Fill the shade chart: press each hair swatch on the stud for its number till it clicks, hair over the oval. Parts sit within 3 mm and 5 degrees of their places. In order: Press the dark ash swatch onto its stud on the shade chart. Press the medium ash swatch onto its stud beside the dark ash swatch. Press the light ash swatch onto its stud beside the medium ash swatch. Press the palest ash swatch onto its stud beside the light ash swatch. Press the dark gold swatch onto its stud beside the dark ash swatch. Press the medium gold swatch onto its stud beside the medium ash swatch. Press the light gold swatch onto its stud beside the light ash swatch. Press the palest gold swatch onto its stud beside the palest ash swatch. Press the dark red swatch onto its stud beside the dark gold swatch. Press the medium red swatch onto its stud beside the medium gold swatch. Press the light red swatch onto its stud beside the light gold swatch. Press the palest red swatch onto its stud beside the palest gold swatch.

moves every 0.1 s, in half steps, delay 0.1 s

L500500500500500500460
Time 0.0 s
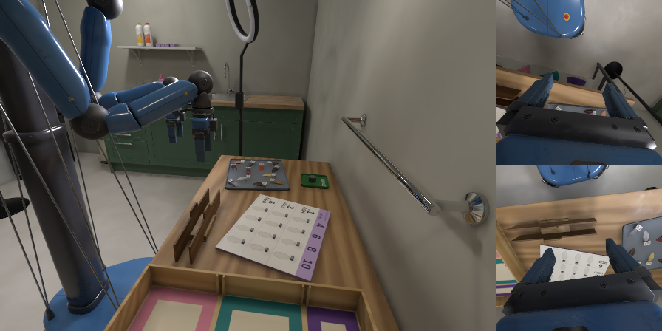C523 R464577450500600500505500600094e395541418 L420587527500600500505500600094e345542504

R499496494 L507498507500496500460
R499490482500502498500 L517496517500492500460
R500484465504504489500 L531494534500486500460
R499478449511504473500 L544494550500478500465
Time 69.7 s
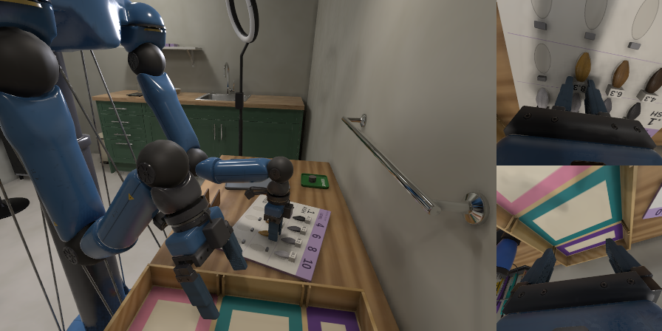C523 R493589326542589482540500592094e417593359 L524630412500600500542500591025e456583451

L500520502
L498500502
L498494500
L498494500500498500500
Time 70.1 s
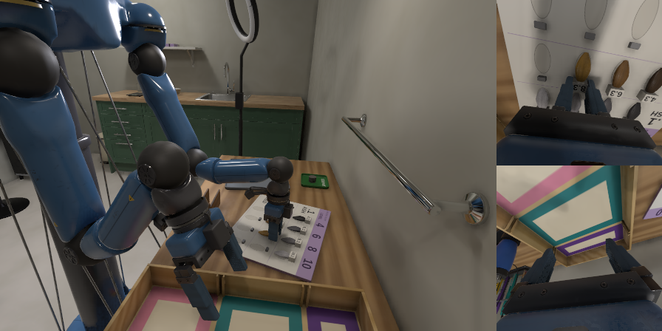C523 R493590326541589482540500592094e416593359 L524630412500600500542500591025e455584451

hold
hold
hold
L500494500500500500513
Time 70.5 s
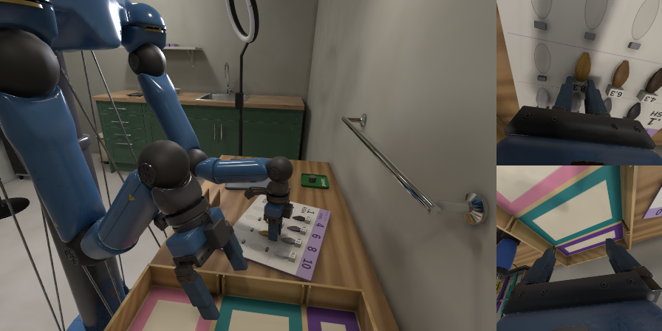C523 R493589326542589482540500592094e417593359 L524630412500600500542500591025e455584451

hold
hold
hold
hold
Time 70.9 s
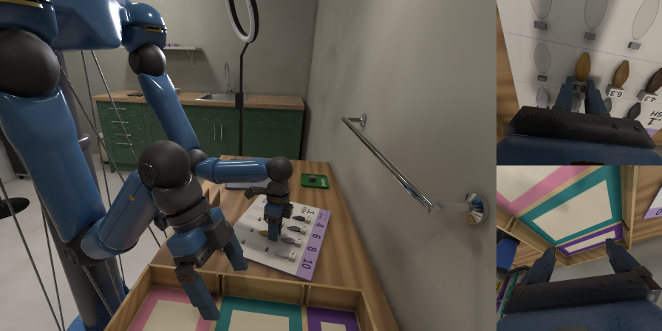C523 R493589326541589482540500592094e417593359 L524630412500600500542500591032e455584451

hold
L500500500
L500488500
L500474502
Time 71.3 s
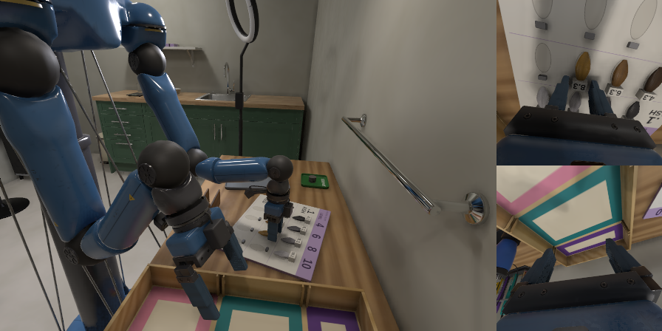C523 R493589326541589482540500592094e417593359 L524629412500600500542500591038e455584451

L501466514
L502468532500498500500
L504476558
L508484585
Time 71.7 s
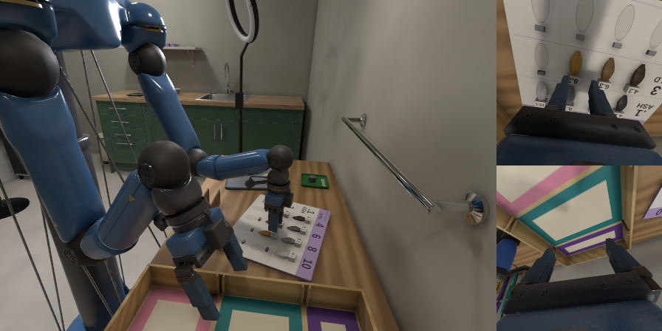C523 R493589326542589482540500592094e417593359 L524622417500600500541500591038e456584452

L510490611500498498500
L511492625498498496500
L511496631500498496500
L511500633500498496500
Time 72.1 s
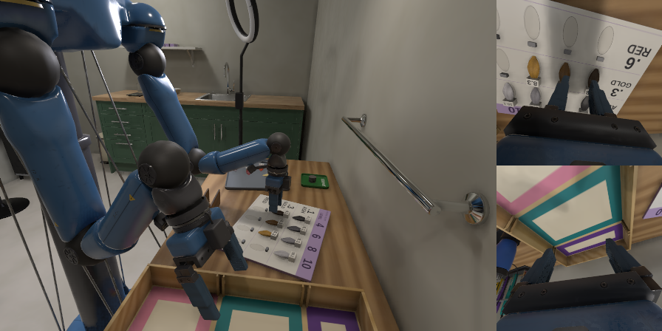C523 R493589326542589482540500592094e417593359 L527620442502600499540500591038e453587461

L511500631
L511500631502498498500
L513500633504498500500
L513500633504498502500
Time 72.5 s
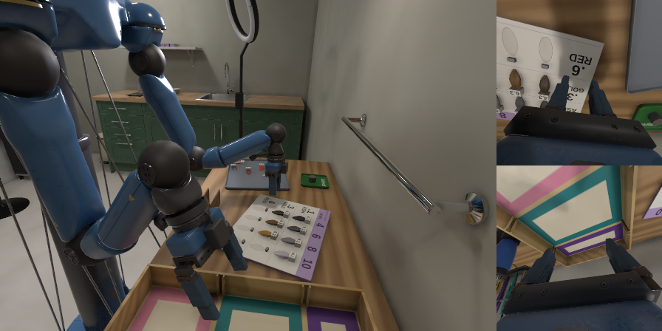C523 R493589326542589482540500592094e417593359 L529620471504600499539499592038e451588471

L513502633502498504500
L513506631502498506500
L513508633
L513510631
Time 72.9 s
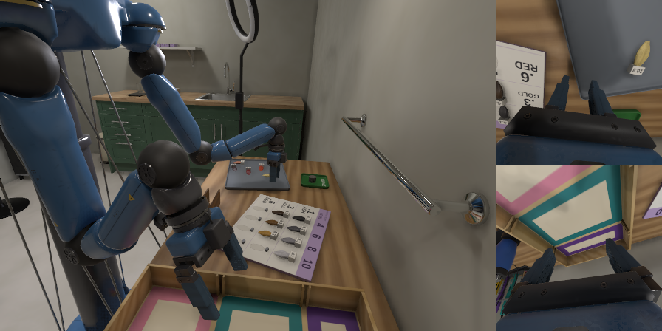C523 R493589326542589482540500592094e417593359 L532621500501600500538500593038e456586480

L510512615500498500500
L509512593
L507510565
L503508538502500500500
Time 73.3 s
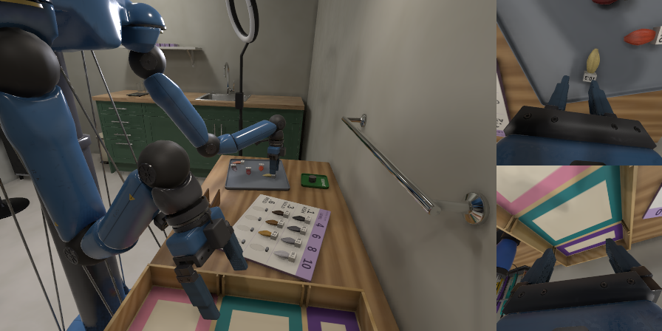C523 R493589326542589482540500592094e417593359 L534624523500600499537501593038e461581491

L503504518
hold
hold
hold
hold
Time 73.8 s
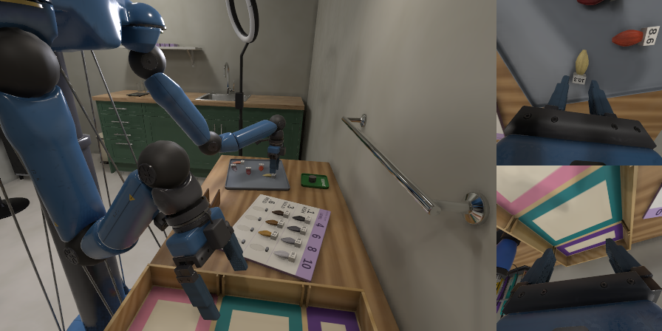C523 R493589326541589482540500592094e417593359 L534624527500600500537500593038e463580493

L500518500
L500536500
L500536500
L500526500500500500474
